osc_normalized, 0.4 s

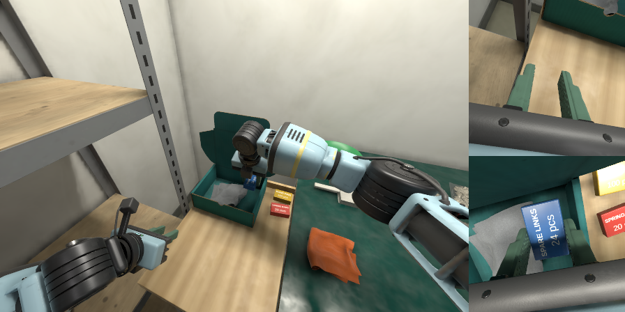R 647 -133 94, 20 -13 -97, -52 -86 1, 41. L 481 129 101, 65 -30 -70, -42 -91 0, 30. Base. Head -8 36. Camera 218 -12 525, 80 -11 -59, -14 -99 0

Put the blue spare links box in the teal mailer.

[0.041, -0.019, -0.178, 0.000, 0.004, 0.007, 0.30, 0.000, 0.000, 0.000, 0.000, 0.000, 0.000, 0.46, 0.000, 0.000, 0.000, 0.000, 0.000]
